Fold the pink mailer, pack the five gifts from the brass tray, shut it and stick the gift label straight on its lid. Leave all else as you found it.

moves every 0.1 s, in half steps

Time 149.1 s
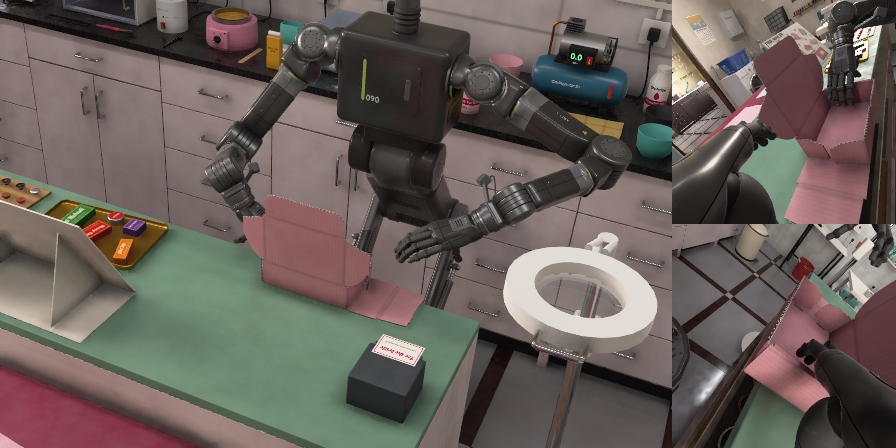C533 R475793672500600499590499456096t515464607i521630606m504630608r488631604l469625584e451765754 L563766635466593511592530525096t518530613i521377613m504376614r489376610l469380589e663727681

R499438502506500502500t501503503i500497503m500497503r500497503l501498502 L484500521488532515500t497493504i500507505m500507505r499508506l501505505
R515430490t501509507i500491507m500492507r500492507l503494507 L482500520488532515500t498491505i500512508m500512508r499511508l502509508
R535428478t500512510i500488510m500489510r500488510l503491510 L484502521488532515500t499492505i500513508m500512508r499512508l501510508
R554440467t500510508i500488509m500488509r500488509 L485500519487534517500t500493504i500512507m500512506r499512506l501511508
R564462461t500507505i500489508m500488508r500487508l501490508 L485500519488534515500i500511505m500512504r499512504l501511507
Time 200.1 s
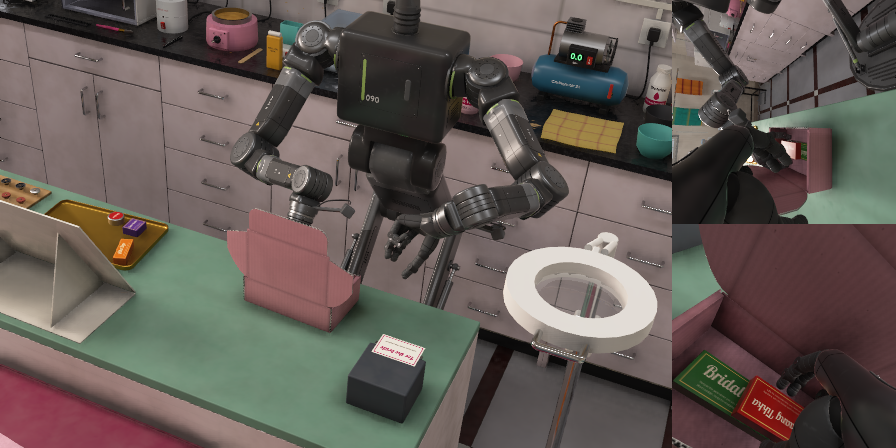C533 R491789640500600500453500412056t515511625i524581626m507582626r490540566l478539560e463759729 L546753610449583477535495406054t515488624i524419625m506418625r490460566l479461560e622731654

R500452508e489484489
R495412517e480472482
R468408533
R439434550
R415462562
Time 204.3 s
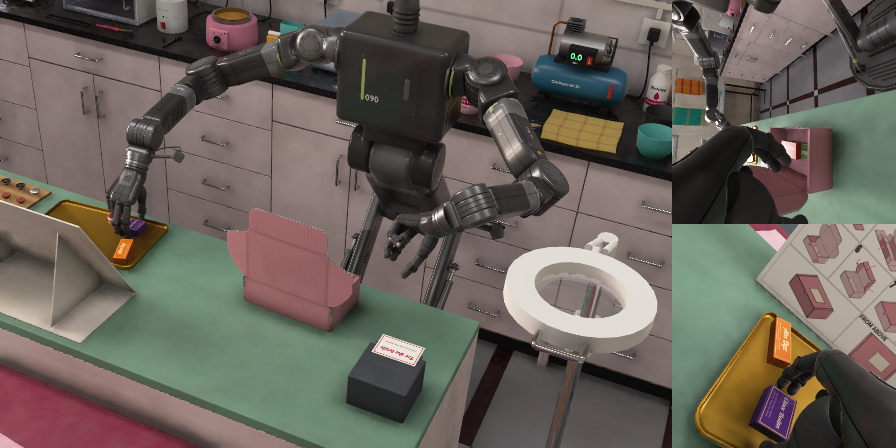C533 R391794697500600500464500407058t515510625i524583626m507583625r490540566l478539560e427737793 L546753611450583477535495406054t515488624i524419625m506418625r490460566l479461560e622730653

Rt500505500i500495500m500495500
Rm500495500
Rt500504500i500495500m500495500
Rt500504500i500495500m500495500
Rt500504500i500494500m500495500
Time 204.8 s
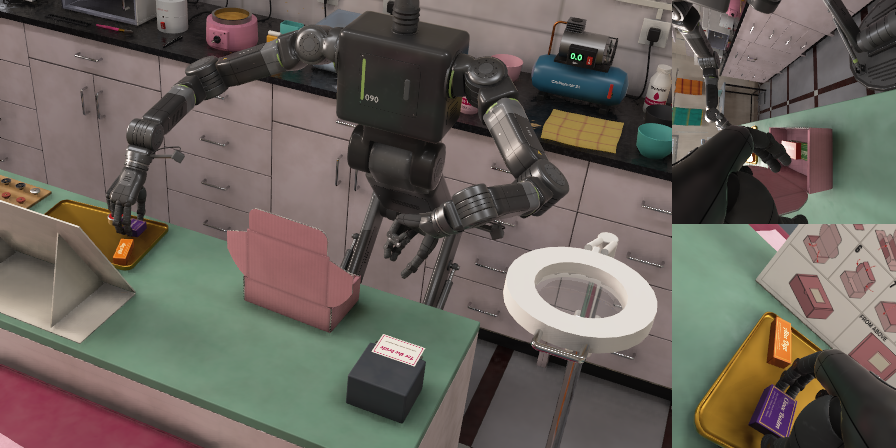C533 R391794697500600500464500407044t515517625i524576626m507576626r490540566l478539560e427737793 L546753610450583477535495406054t515488624i524419625m506418625r490460566l479461560e622730653

Rt500504500i500494500m500495500
Rt500501500i500499500m500499500
Rt500508499i499497499m500497499r500500499l500500499
Rt501515497i499494498m500495498r500500497l501500497
Rt501519496i499491498m499492497
Rr500500497l501501497
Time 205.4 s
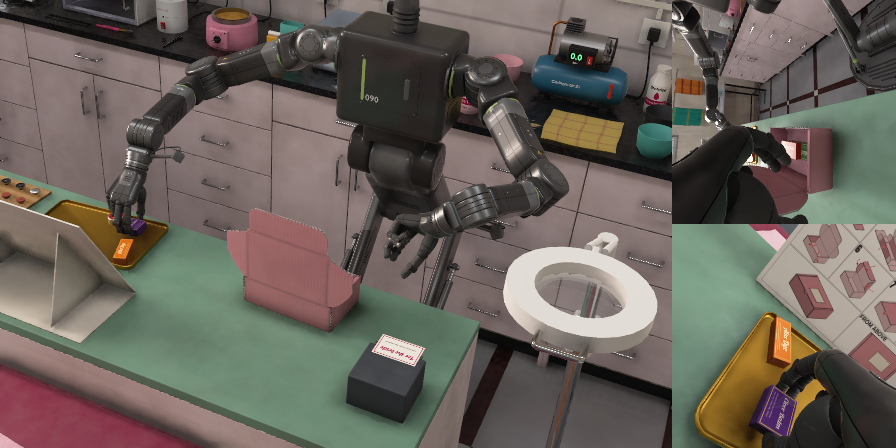C533 R391794697500600500464500407040t515519624i524574625m506574625r490540564l479539557e427737793 L546753611450583477535495406054t515488624i524419625m506418625r490460566l479461560e622730653

Ri499490498m499490497r500500497l501501497
Rm500491498r500500497
Rr500500497l500500498
Rr500500497l500500498
R502484501
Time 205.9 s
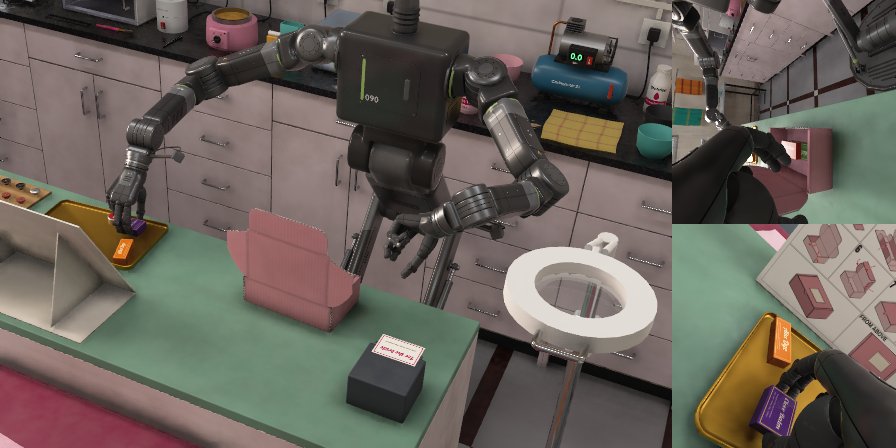C533 R391794697500600500464500407040t515518624i524573625m506574625r490540559l479540554e427737793 L546753611450583477535495406054t515488624i524419625m506418625r490460566l479461560e622730653

R502460501r500501498l500501498
R509432498
R521410491
R545414479500502500500r499501499l500501499
R576442464500504500500
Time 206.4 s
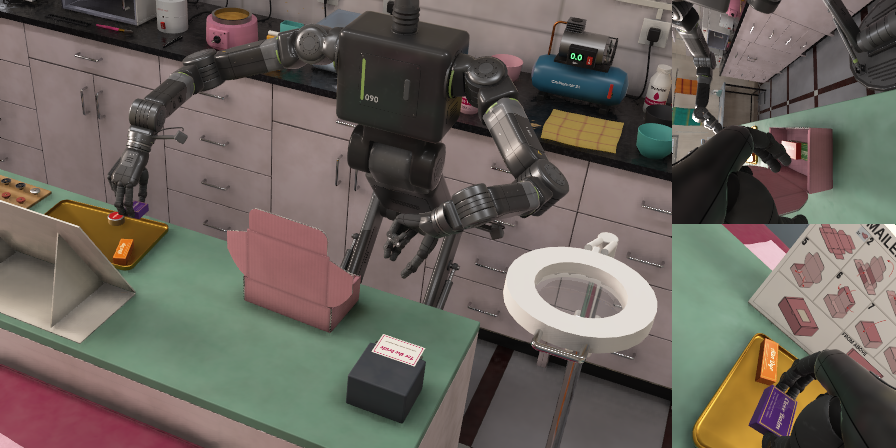C533 R395778695500600500464500407040t515518624i524573625m506573625r490541557l479541552e425731793 L546753611450583477535495406054t515488624i524419625m506418625r490460566l479461560e622730653

R600472452
R607486448500504500500r500501499
R608490446500504500500
R608490446500504500500
R609490446500504500500
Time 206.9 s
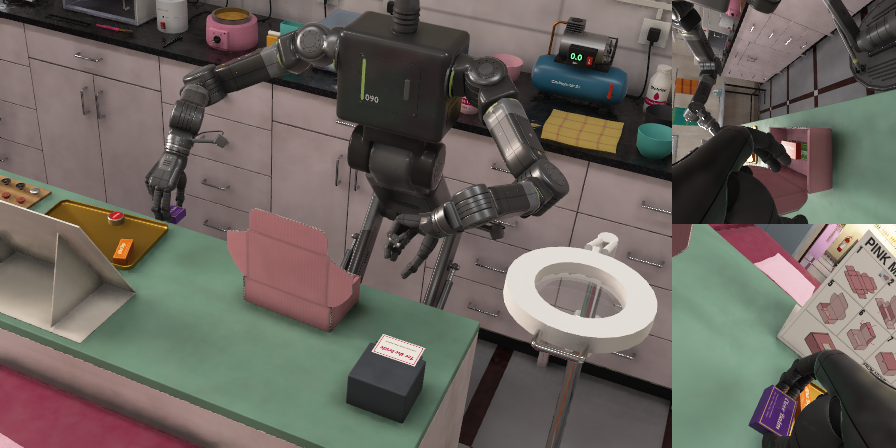C533 R421774682500600500460500408040t515518624i524573625m506573625r490542556l478542551e427740782 L546753610450583477535495406054t515488624i524419625m506418625r490460566l479461560e622730653

R607492448500504500500
R607492448500504500500
R607490448
R607490448500504500500
R607492448
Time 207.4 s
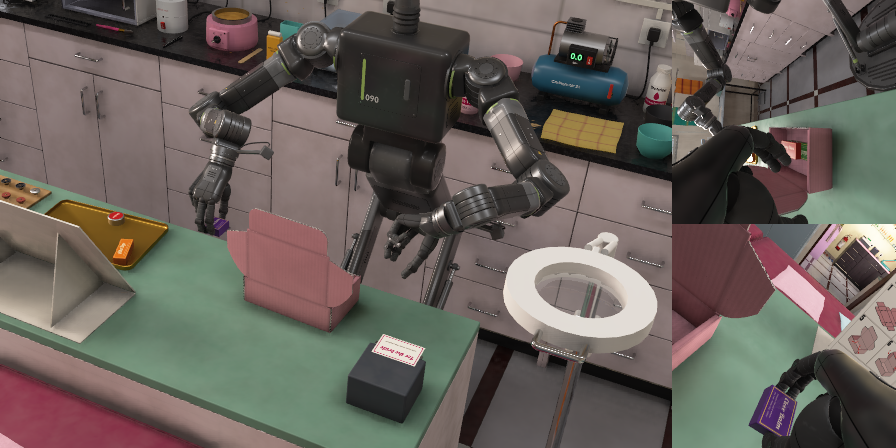C533 R448772668500600500457500410040t515518624i524573625m506573625r490542556l478542551e434750761 L546753610450583477535495406054t515488624i524419625m506418625r490460566l479461560e622730653

R605494447500504500500
R606496445500504500500
R604498443500504500500e558512408
R602498442500504500500e561504411
R603498440
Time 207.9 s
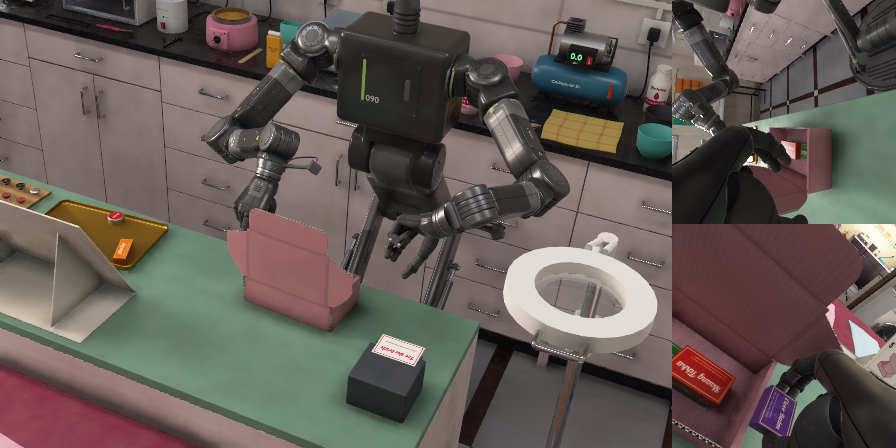C533 R475772654499600501454500411040t515518624i524573625m506573625r490542556l478542551e449755738 L546753610450583477535495406054t515488624i524419625m506418625r490460566l479461560e622730653

R603498440
R602500442
R600500442
R596510443498500499500
R587528445e573490451
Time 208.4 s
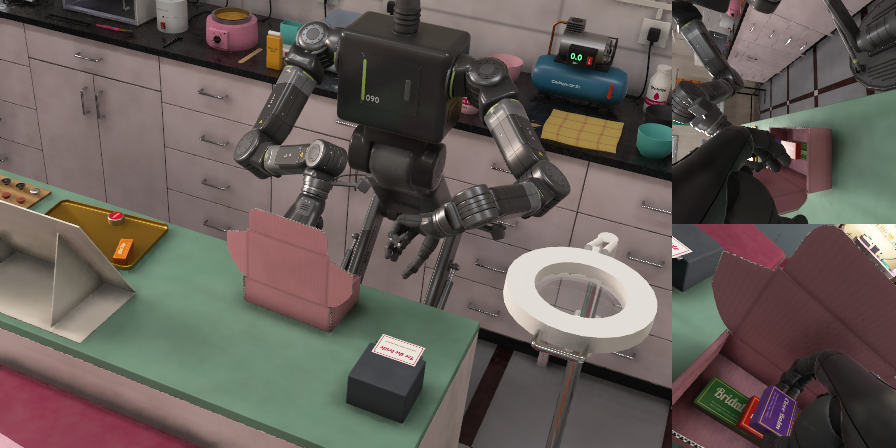C533 R501773638500600501453500412040t515518624i524573625m506573625r490542556l478542551e468753719 L546753610450583477535495406054t515488624i524419625m506418625r490460566l479461560e622730653

R561550456e555498473
R530568473e532512496
R504570491e514520510
R496552499
R496528501t501509499i500495500m500495499
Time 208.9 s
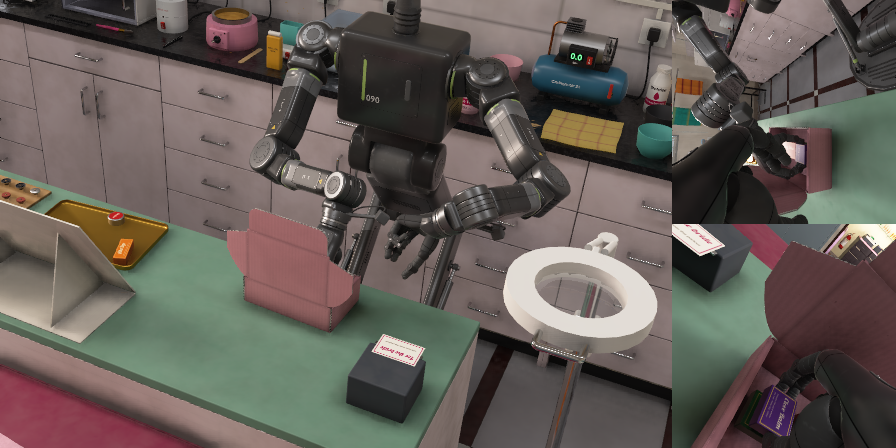C533 R509787631499600501453500412040t515518624i524573625m506573625r490542556l478542551e476755717 L546753610450583477535495406054t515488624i524419625m506418625r490460566l479461560e622730653

Rt501500500i500499500m500499500
Rt500499500i500501500m500501500
Rt500499500i500502500m500502500
R497498503t500499500i500503500m500503500
Rt500498500i500503500m500503500
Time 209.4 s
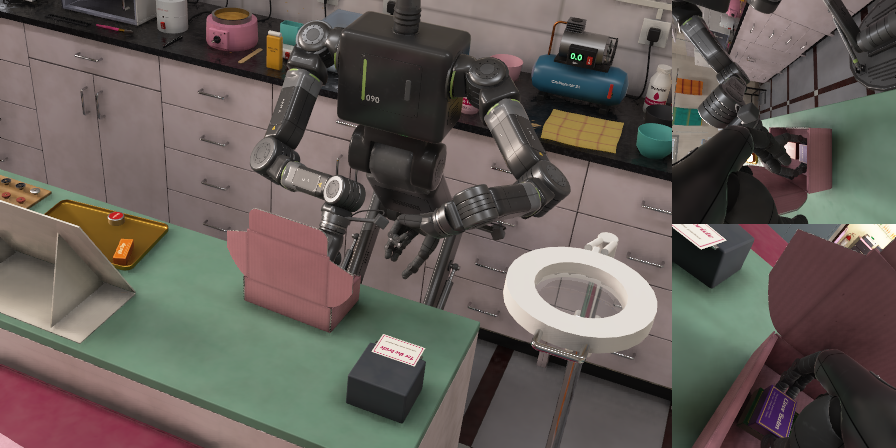C533 R509789631500600500453500412045t515516624i524576625m506576626r490542556l478542551e476756718 L546753610449583477535495406054t515488624i524419625m506418625r490460566l479461560e622730653

Rt500495500i500506500m500506500r500500503l500499503
Rt500496500r500499504
Rr500497505l501498506
Rr500499505
Rr500500504l500500503
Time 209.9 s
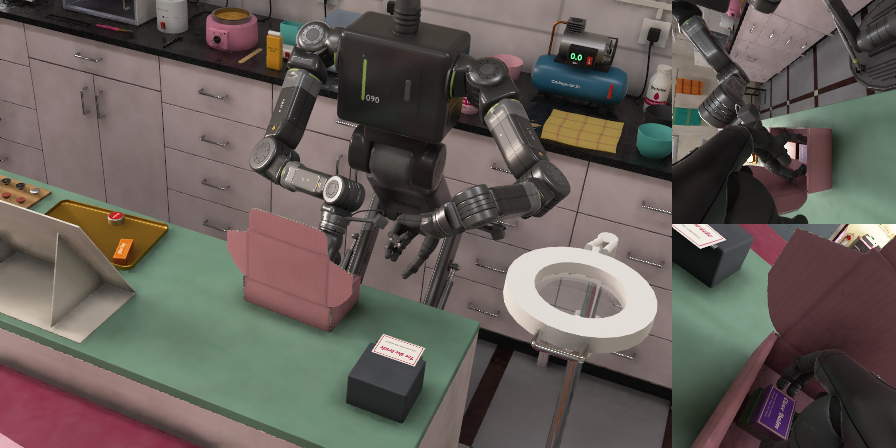C533 R508789631500600500453500412055t515512625i524581625m507582626r490540562l479539556e476756718 L546753610449583477535495406054t515488624i524419625m506418625r490460566l479461560e622730653

Rr500501503l500500502
Rr500500502l500500502
Rr500500502
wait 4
R497498503
hold
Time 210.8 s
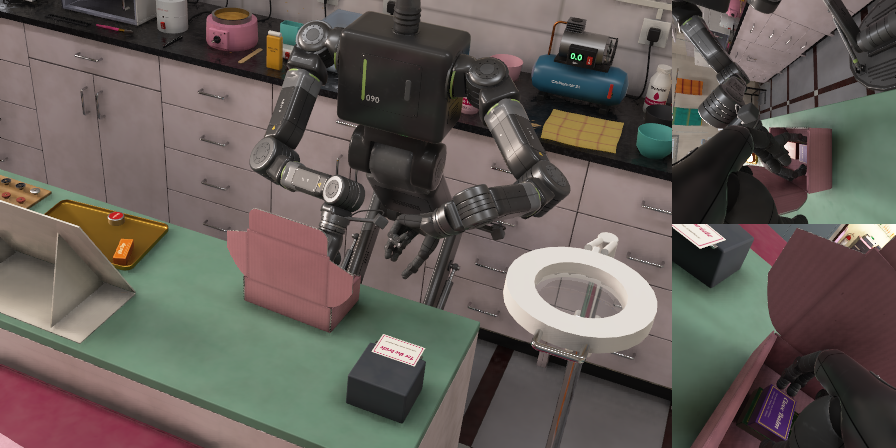C533 R508789631500600500453500412055t515512624i524581625m507582626r490540566l479540559e476756718 L546753610449583477535495406054t515488624i524419625m506418625r490460566l479461560e622730653

hold
hold
R500452508
R493412517
R467406533
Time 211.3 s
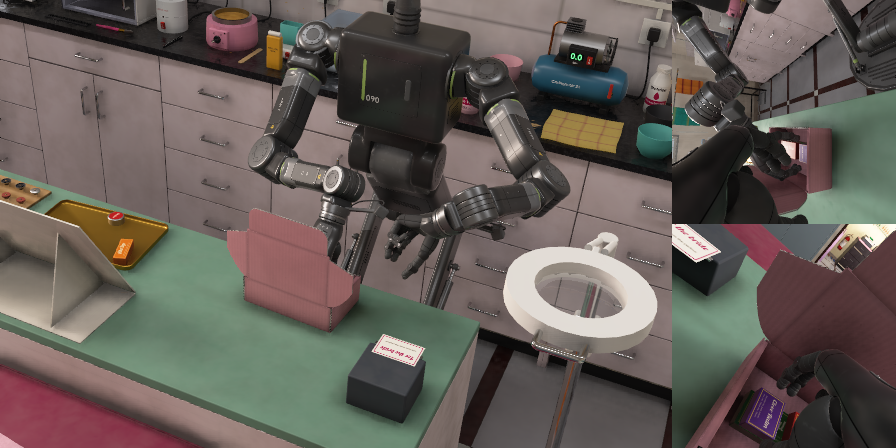C533 R508781632500600500453500412055t515512624i524581625m506582626r490540566l479540559e475754717 L546753610449583477535495406054t515488624i524419625m506418625r490460566l479461560e622730653

R435436549
R412464559e423498542
R403484563500502500500e405488553
R401494563500506500500e407486560
R401496561502514501500t500503500i500497500m500497500
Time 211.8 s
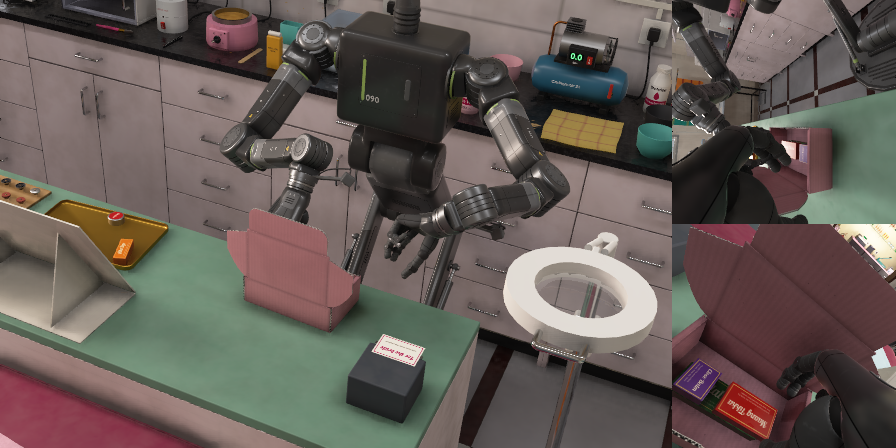C533 R487772646499600499452499412055t515512624i524581625m506582626r490540566l479540559e455752728 L546753610449583477535495406054t515488624i524419625m506418625r490460566l479461560e622730653

R401498563502524499500t500505500i500495500m500495500
R399496560501534498500i500495500m500495500
R396496555500538500500t500501500i500499500m500499500
R395498547502540501500t500506499i500497499m500497499r500500499e463492546
R389500537502540501500t500501500i500499500m500499500r500500501
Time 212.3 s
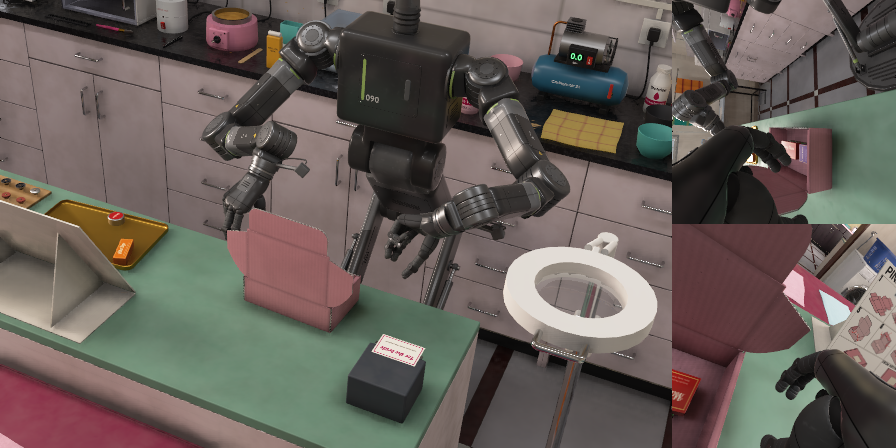C533 R462771660500600500429500429046t515516624i524577625m506577625r490540566l479540559e444752742 L546753610449583477535495406054t515488624i524419625m506418625r490460566l479461560e622730653

R386500526500540500500t500504500i500497500m500497500r500499500
R383500519499540502500t500499500i500500501m500500501r500500501
R384500515499540502500m500501500
R385500513499540502500i500501500m500501500
R385500513500540500500e482480504
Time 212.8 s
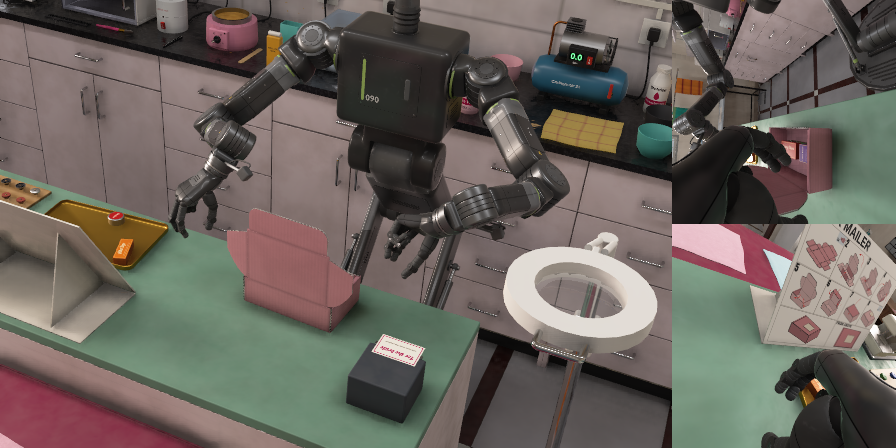C533 R432772664500600500409500458043t515518624i524575626m506576626r490540566l479540559e438749748 L546753610450583477535495406054t515488624i524419625m506418625r490460566l479461560e622730653

R387500513500540500500e484478500
R386500515499540502500e487478494
R388506516499538502500e492482492
R389516520499538502500e494484490
R394530524499534502500e495488495
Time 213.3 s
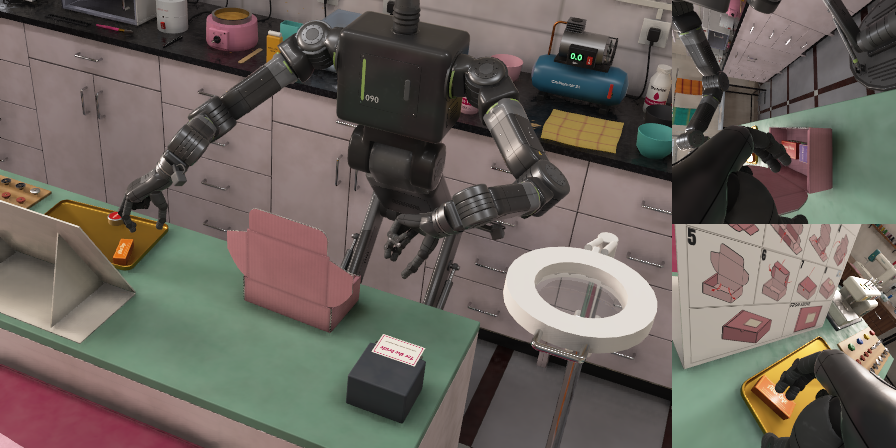C533 R403774668500600500400500491043t515518624i524576625m506576626r490540566l479540559e435744747 L546753610450583477535495406054t515488624i524419625m506418625r490460566l479461560e622730653

R408540527499528502500
R443530520
hold
R499500504499500502500
hold
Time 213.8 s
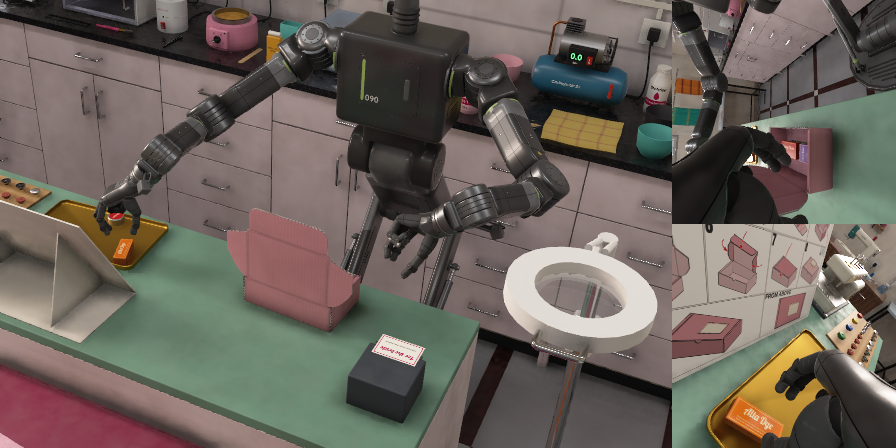C533 R390780671500600500400500504043t515518624i524576625m506576626r490540566l479540559e435744747 L546753610450583477535495406054t515488624i524419625m506418625r490460566l479461560e622730653

hold
hold
hold
R502498499
hold
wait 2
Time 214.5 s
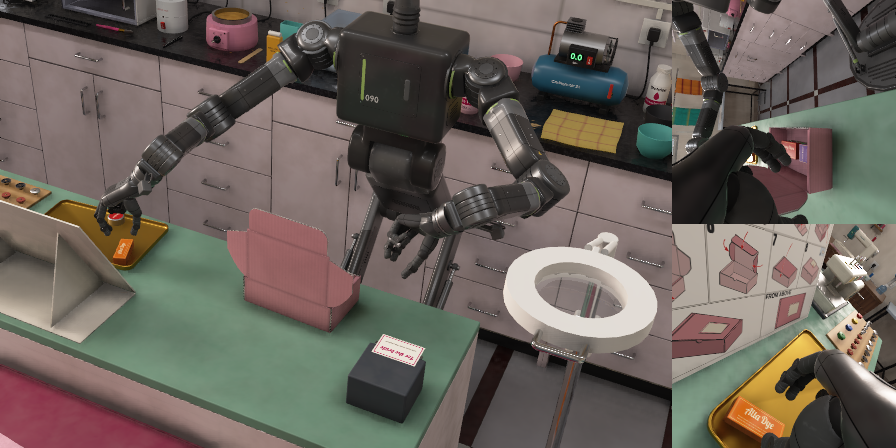C533 R391780671499600500400499504043t515518624i524576625m506576626r490540566l479540559e435744747 L546753610450583477535495406054t515488624i524419625m506418625r490460566l479461560e622730653

R501530502
R501560502
R501570502
R502554501
R501530502
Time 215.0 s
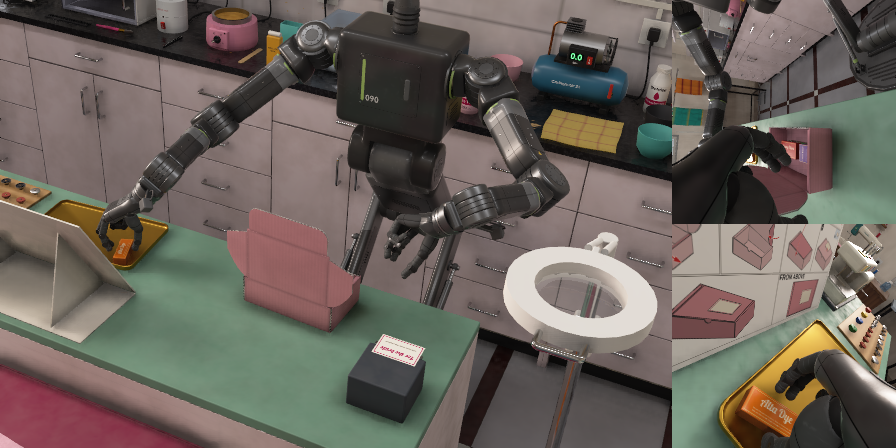C533 R391792671500600500400500504043t515518624i524576625m506576626r490540566l479540559e437748747 L546753610450583477535495406054t515488624i524419625m506418625r490460566l479461560e622730653

R501510502
hold
Rt500502500i500497500m500497500
Rt500505500i500495500m500494500
Ri500495500
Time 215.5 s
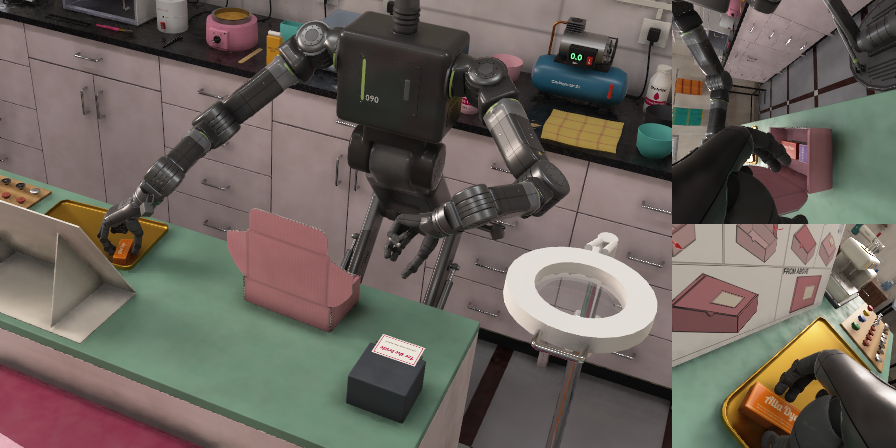C533 R391794671499600500400499504037t515520624i524572625m506572626r490540566l479540559e438748747 L546753610450583477535495406054t515488624i524419625m506418625r490460566l479461560e622730653

Rt500504500i500495500m500494500
Rt500503500i500495500m500494500
Rt500503500i500495500m500494500
Rt499503500i500494500m500494500
Rt499499500i500494500m500499499
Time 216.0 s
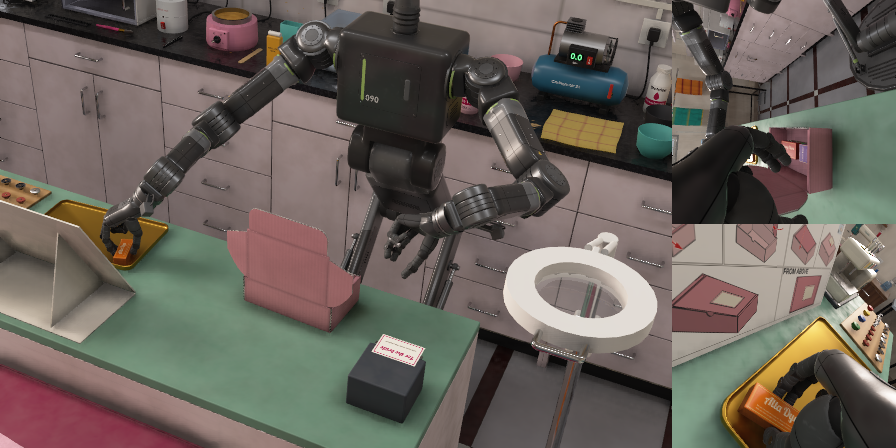C533 R391794671499600500400499504028t515523624i524565626m507565626r490540566l479540559e438748747 L546753610450583477535495406054t515488624i524419625m506418625r490460566l479461560e622730653

Rt500503500i500498500m500498499
Rt501511498i499497499m500495498r500500498l500500499
Rt502518496i499495498m499492498r500500497l500500497
Rt502519495i499493497m499491497l501500497
Rt501519495i499491497m499490496r500500497
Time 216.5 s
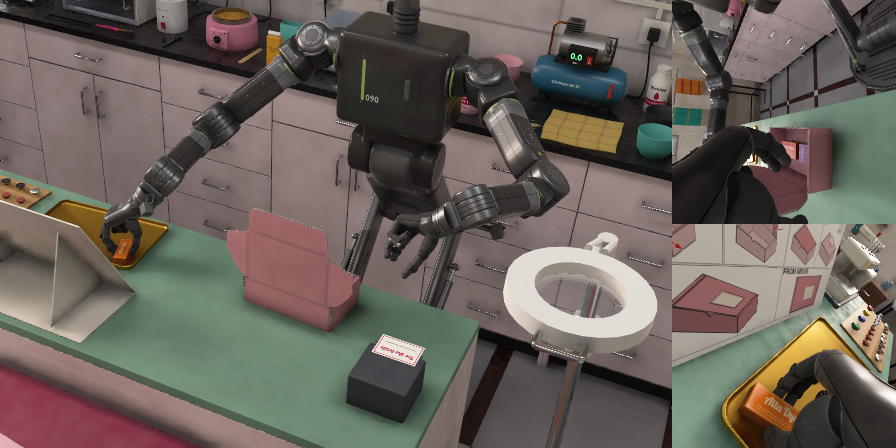C533 R391794671499600500400499504025t516525624i524565625m506564626r490540564l479540557e438748747 L546753610450583477535495406054t515488624i524419625m506418625r490460566l479461560e622730653

Rr500500497l501501498
Rl500500498
Rr500500497l500500498
Rl500500498
Rr500501497l500501498
R502486501
R502464501
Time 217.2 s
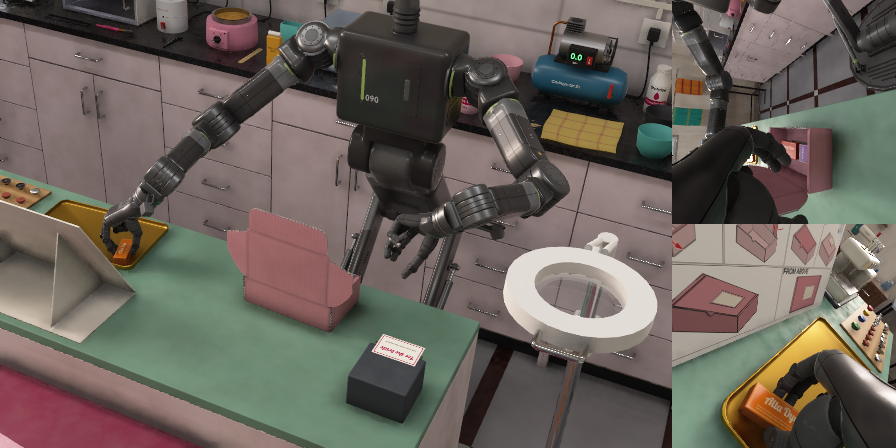C533 R391793671500600500400500504025t515524624i524564625m506564625r490541558l479541553e438748747 L546753610450583477535495406054t515488624i524419625m506418625r490460566l479461560e622730653

R504436501500494500500r500501498l500501498
R510412501500486500500
R532416498500476500500e479478515
R564442492501468498500r499501499e487490519
R588468488501464498500e495504519
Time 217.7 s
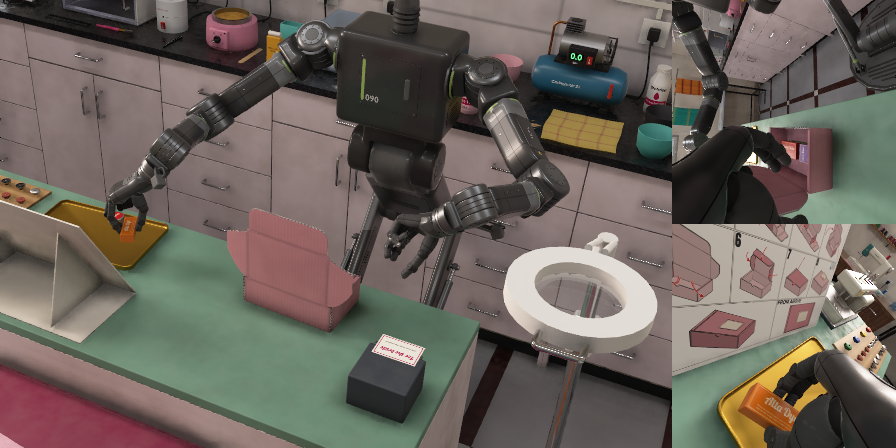C533 R397776670499600500401499489025t515524624i524564625m506564625r490542556l478542551e434744751 L546753610450583477535495406054t515488624i524419625m506418625r490460566l479461560e622730653

R598484489500462500500
R601490487500460500500
R603492488501460498500
R601492487501462498500
R601492487500462500500
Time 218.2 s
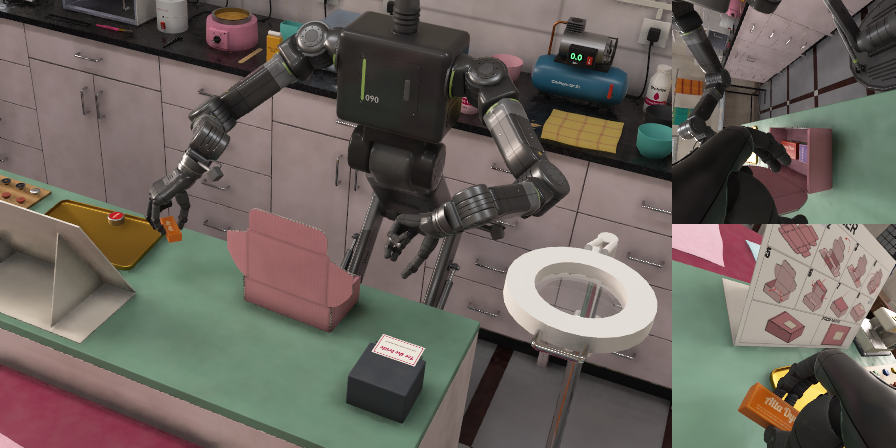C533 R422774667499600500410500456025t515524624i524564625m506564625r490542556l478542551e435748754 L546753610450583477535495406054t515488624i524419625m506418625r490460566l479461560e622730653

R601492487500462500500
R601492487501460498500e507506489
R601492487501462498500e508504486
R601492487501462498500
R599492485500460500500
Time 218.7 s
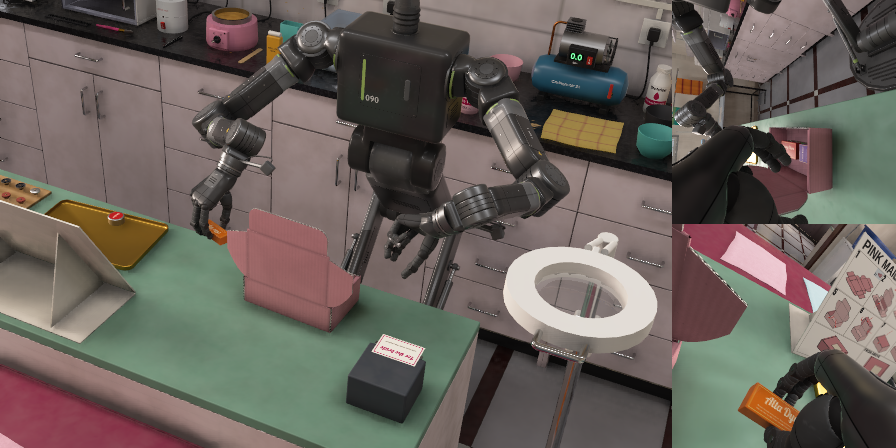C533 R448772663500600500430500429025t515524624i524564625m506564625r490542556l478542551e438750751 L546753610450583477535495406054t515488624i524419625m506418625r490460566l479461560e622730653

R598494481500460500500
R596496472501466498500
R595496461501472498500
R593498452500480500500
R595500445e552502429
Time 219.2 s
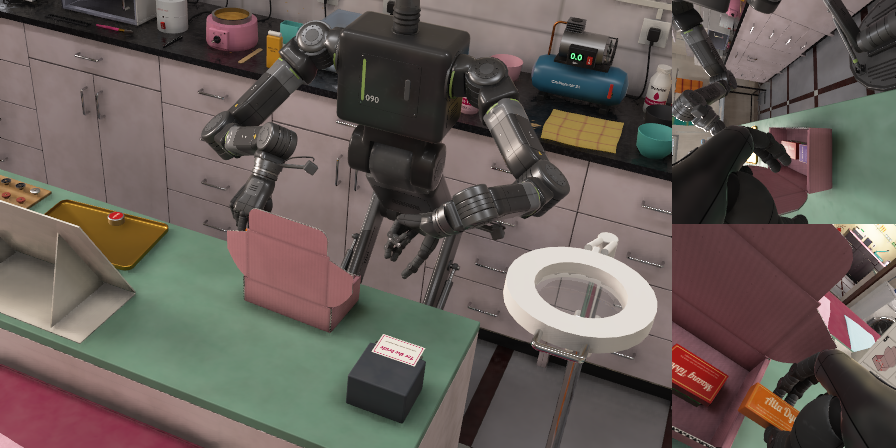C533 R472772655499600501452500412025t515524624i524564625m506564625r490542556l478542551e446752739 L546753610450583477535495406054t515488624i524419625m506418625r490460566l479461560e622730653

R592504442e559500427
R591512439498500499500e566500431
R569528450
R536548466
R508554484
